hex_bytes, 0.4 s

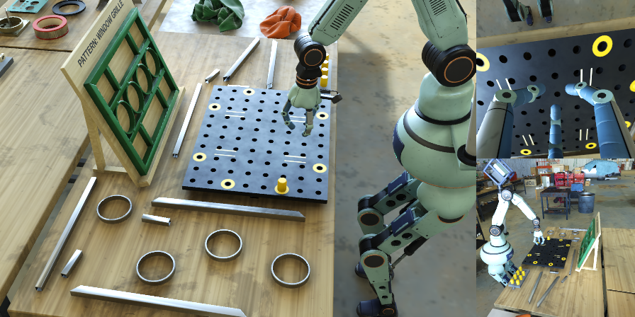R 179 994 1254, -2 100 -2, -71 -3 -70, 38, tips 0 -27 146, 23 13 146, -23 14 146. Base. Camera 1098, 0 67 75, 100 1 0

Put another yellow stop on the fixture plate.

58E3147E58217F77FFBBE800800800800800800800800800800800800
